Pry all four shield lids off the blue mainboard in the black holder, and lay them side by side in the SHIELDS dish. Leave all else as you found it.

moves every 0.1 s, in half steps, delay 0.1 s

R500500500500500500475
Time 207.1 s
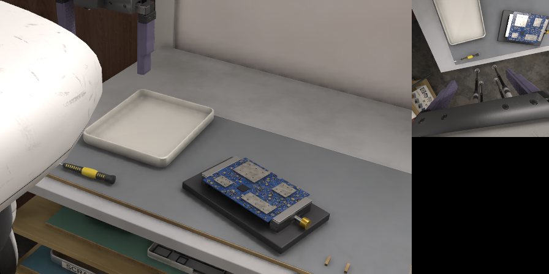C531 R472583435500600500590499457110e389562423

R509500502500494500500
R522502501500482500500e516490505
R540506503500472500500e532492521
R556510502500466500500e543484522
R565514504500462500500e550484523
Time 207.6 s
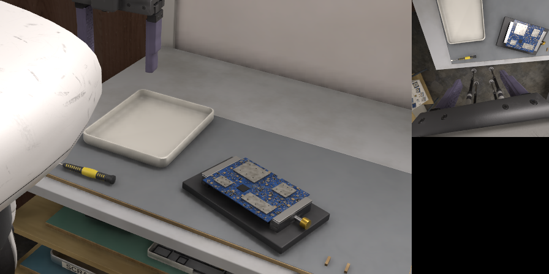C531 R478584435500600500596500471085e393560425

R565518504500462500500e555500534
R565522504501462498500e556516545
R564526505501462498500e557524548
R562530504500462500500e554516538
R560534503500462500500e554518535
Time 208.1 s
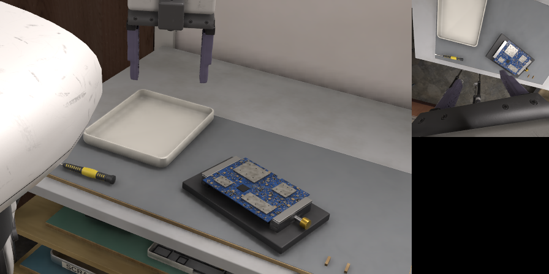C531 R495590436500600500600500507085e408561434

R558536503501462498500e550514527
R558536503501462498500e546508519
R555538504500462500500e548518523
R553542502500462500500e546518522
R550546503501462498500e544522521
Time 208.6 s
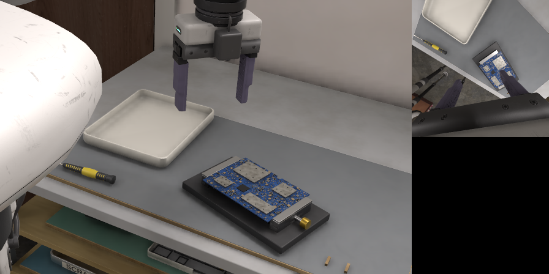C531 R510600437500600500591500541085e422564442

R549546502501460498500e543528522
R542542501498464499500e538522516
R533536502500468500500
R520524500501478498500
R510512500501488498500
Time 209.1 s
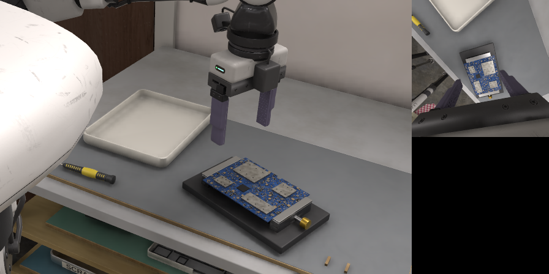C531 R522611438500600500573500569085e432569446

R504506501500494500500
hold
hold
hold
R508510503500500500462
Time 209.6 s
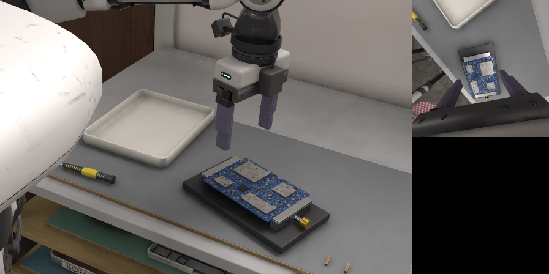C531 R522612438500600500570500571085e433569446

R517522508
R523540510
R522552511
R514550508
R506538505
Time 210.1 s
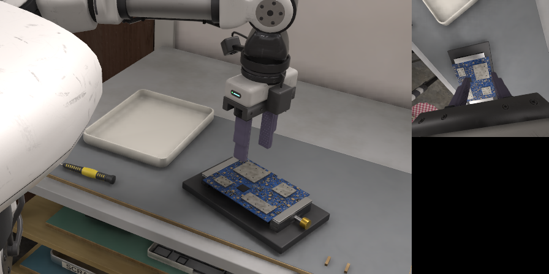C531 R527621440500600500570500571047e437572448

R503522500
R500512500
hold
hold
hold
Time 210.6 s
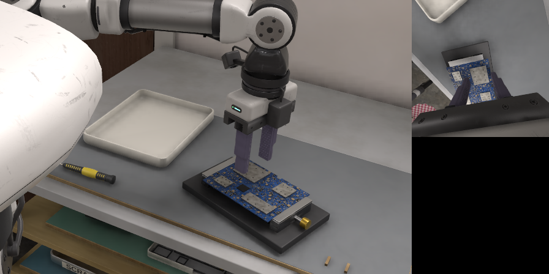C531 R527626440500600500570500571047e437575449

R500502500
R500508500
R498510499498502499500
R498510499
R498512499
R500512500
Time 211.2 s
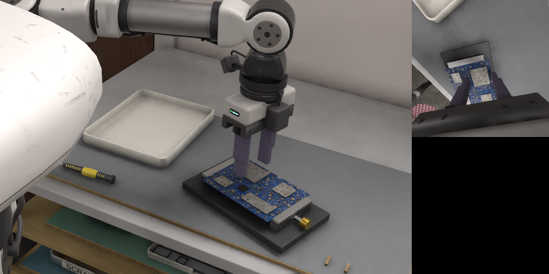C531 R527628440500600500571500571047e437576449

R500512500
R500512500
R500512500
R500500500
hold
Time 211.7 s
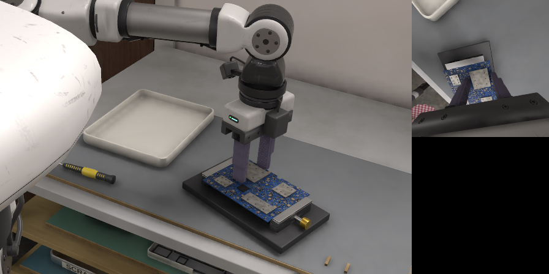C531 R527630440500600500571500571047e436577450

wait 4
R500500500500500500460
R500500500500500500460
R500500500500500500460
hold
R500500500500500500460
